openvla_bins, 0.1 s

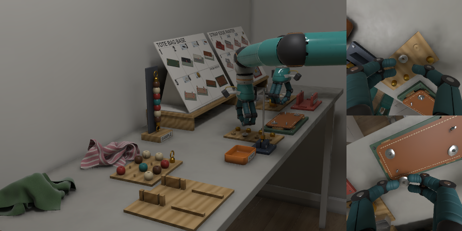R 431 -47 1670, 4 97 26, -74 20 -64, 15, tips 0 -18 129, 12 14 131, -12 14 131. L 250 29 1471, 4 96 27, -20 -26 95, 29, tips 0 23 130, 12 -23 131, -12 -23 131. Base. Camera 484, -3 -96 -27

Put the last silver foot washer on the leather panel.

130 131 131 128 129 128 0 128 128 128 128 128 128 128 128 128 128 128 128 128 128 128 59 128 128 128 128 128 128 128 128 128 128 128 128
